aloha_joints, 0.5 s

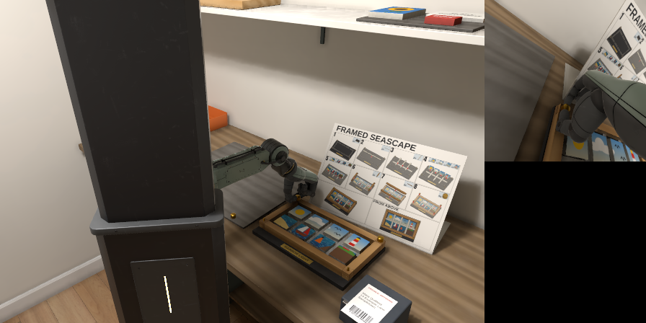R joints 62 -8 102 0 -56 -2, 305 -388 38, -1 -1 -100, 48 -88 0, 4, tips 23 38 128, 24 70 130, 8 54 76, -13 52 68. Torso joints 776. Base. Camera -776 -137 782, 88 -5 -47, -7 -100 -3
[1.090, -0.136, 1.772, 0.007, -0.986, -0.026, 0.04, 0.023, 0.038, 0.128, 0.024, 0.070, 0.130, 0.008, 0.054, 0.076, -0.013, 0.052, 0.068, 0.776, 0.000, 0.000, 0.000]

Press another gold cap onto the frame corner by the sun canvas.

[1.096, -0.132, 1.761, 0.018, -0.985, -0.033, 0.00, 0.024, 0.044, 0.126, 0.026, 0.063, 0.127, 0.008, 0.054, 0.076, -0.013, 0.051, 0.068, 0.776, 0.000, 0.000, 0.000]
